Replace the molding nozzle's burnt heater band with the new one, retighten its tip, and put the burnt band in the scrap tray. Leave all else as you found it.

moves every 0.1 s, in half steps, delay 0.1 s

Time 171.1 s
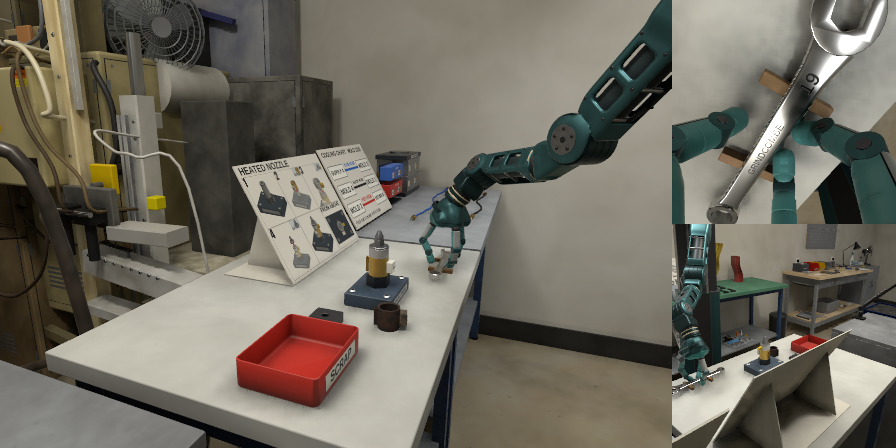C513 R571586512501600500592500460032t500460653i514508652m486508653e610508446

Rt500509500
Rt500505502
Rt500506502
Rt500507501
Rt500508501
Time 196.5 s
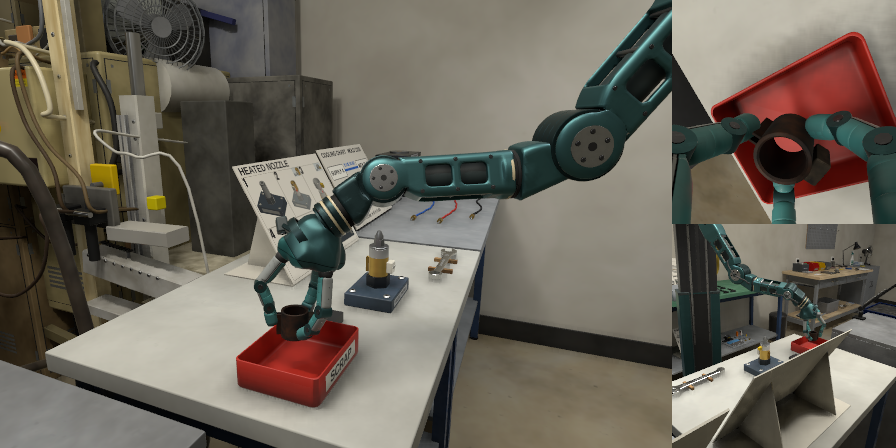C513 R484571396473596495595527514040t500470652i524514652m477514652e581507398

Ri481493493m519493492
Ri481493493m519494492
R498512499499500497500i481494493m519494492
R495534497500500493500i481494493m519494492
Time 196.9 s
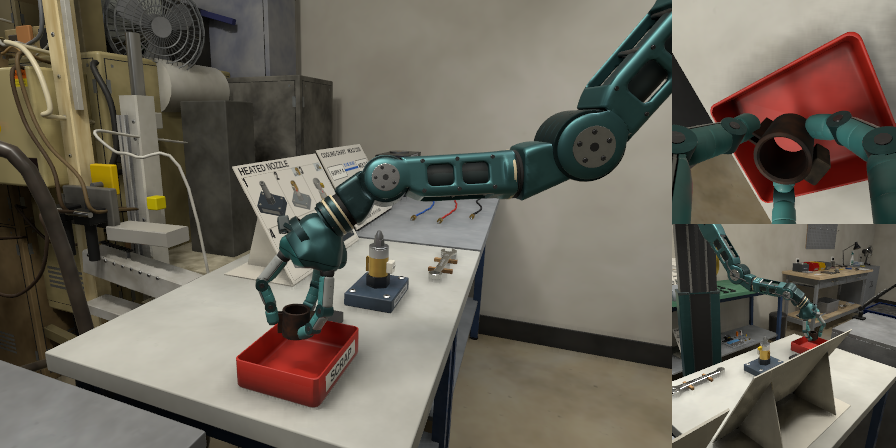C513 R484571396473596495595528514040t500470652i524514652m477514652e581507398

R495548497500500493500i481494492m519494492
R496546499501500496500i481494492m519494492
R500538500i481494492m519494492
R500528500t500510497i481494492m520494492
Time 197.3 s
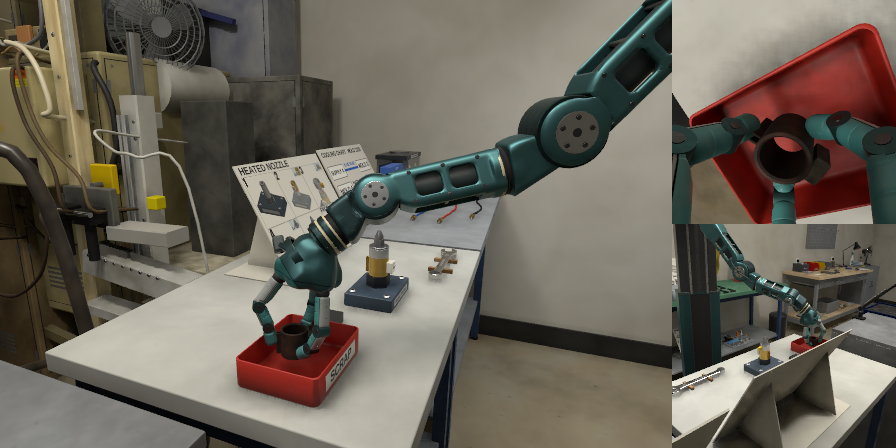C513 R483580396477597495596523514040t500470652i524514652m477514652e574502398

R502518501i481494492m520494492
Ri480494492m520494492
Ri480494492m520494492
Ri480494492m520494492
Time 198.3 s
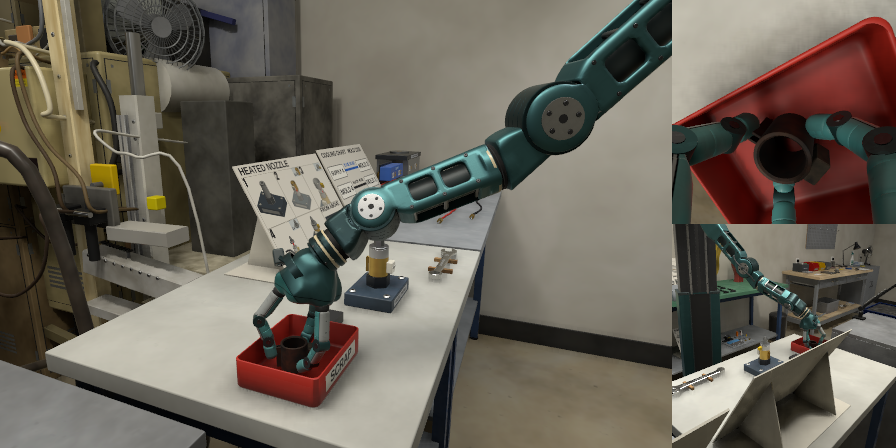C513 R483584396477597495596523514042t500469652i525514652m476514652e571499398

Rt500498500i501501500m499501500
Rt500498500i502501500m498501500
Rt500495500i505503500m495503500
Rt500497500m494503500
Rt500499500
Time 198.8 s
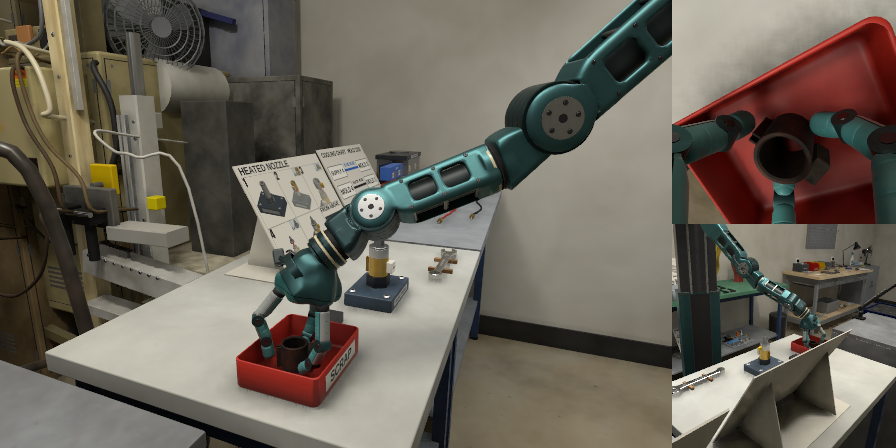C513 R483584396477597495596523514051t500464652i529517652m472516653e570499398

Rm498501500
hold
hold
R500474500t500494500i505503500m495503500
R500448500t500488500i510506500m490506500
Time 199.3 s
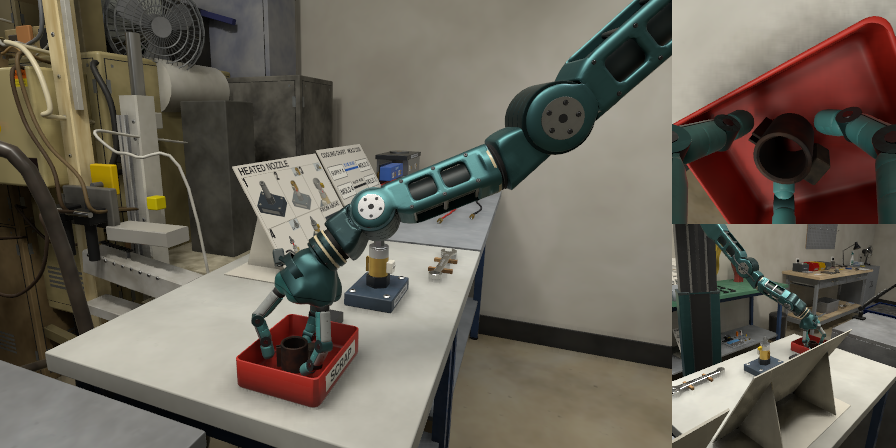C513 R483584396477597495596523514055t500464652i531518653m469518653e570499398

R504428501501500506500t500484500i514508500m486508500
R510416500502500511500t500488500
R520406499504502515500
R530400499505502521500
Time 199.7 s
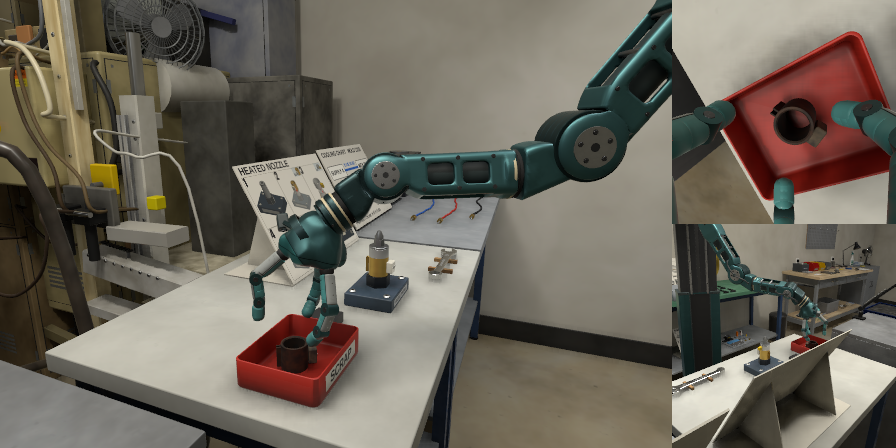C513 R485567396472596497595529514086t500448652i544526653m456526653e581507398

R540412498505502521500
R544430499505500518500
R533458498502500511500
R513484499
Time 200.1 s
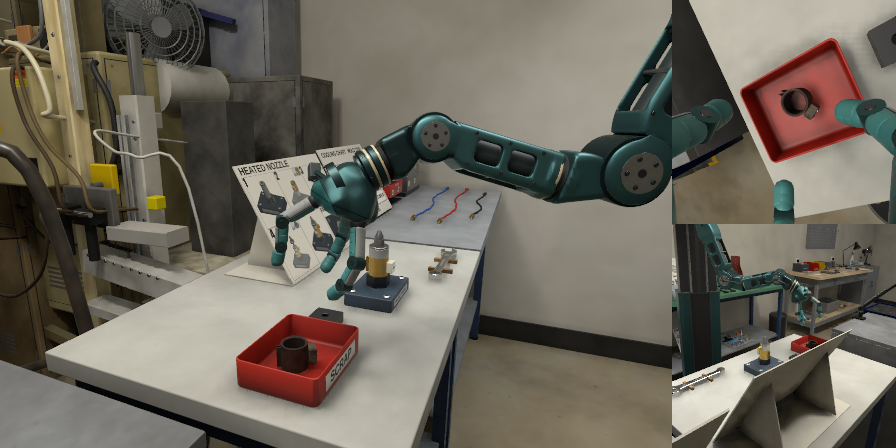C513 R493550396458591500590541514089t500447652i546526653m454526653e596515397

hold
hold
hold
hold
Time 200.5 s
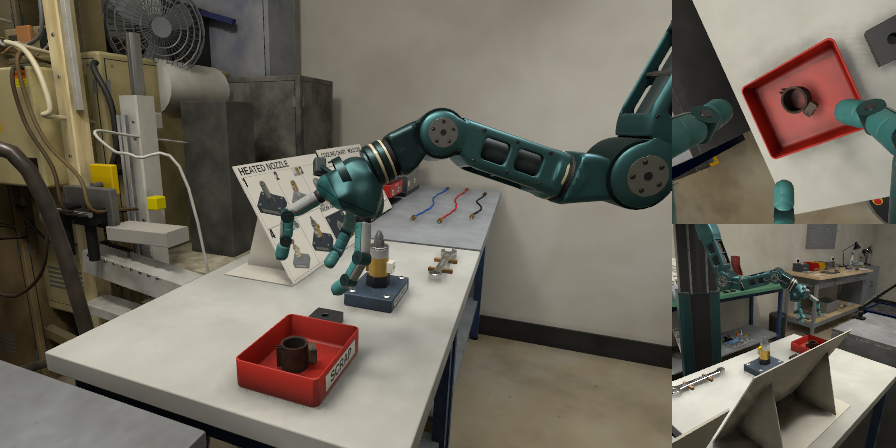C513 R493549396458591500590542514089t500447652i546526653m454526653e598516396

hold
hold
hold
R500500500
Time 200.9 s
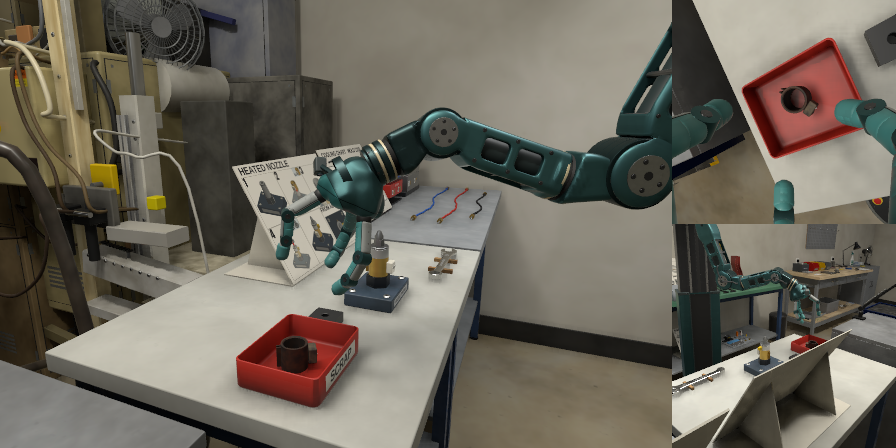C513 R493549396458591500590542514089t500447652i546526653m454526653e598516396

hold
hold
hold
hold
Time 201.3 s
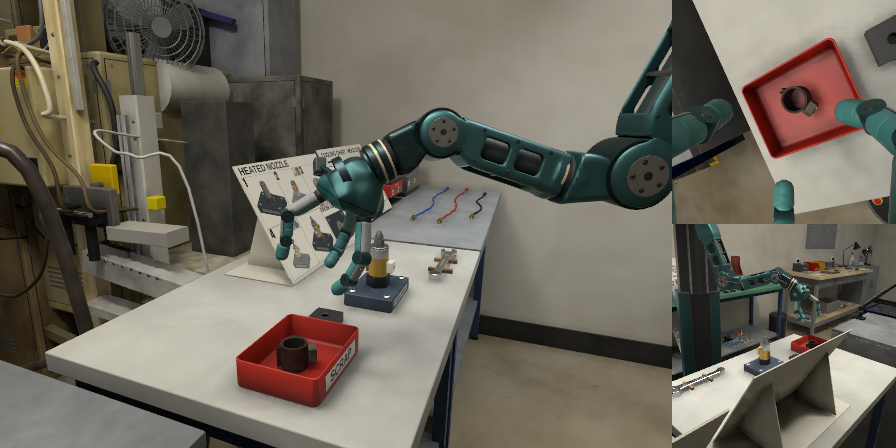C513 R493549396458591500590542514089t500447652i546526653m454526653e598516396

hold
hold
hold
hold
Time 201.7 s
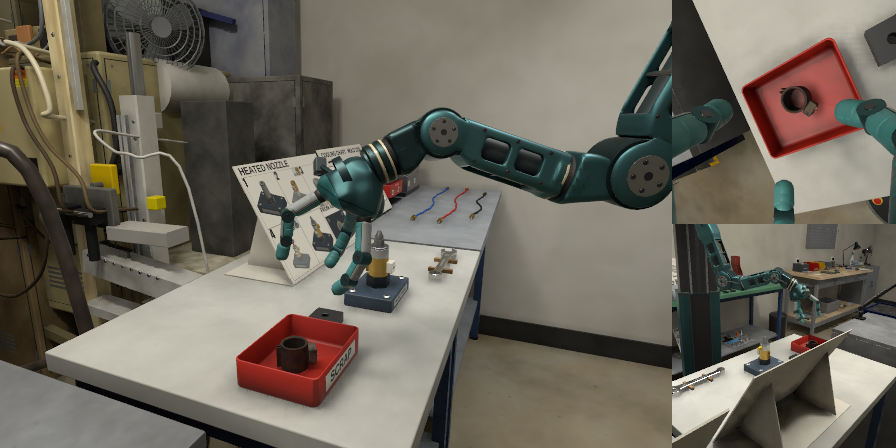C513 R493549396458591500590542514089t500447652i546526653m454526653e598516396

done
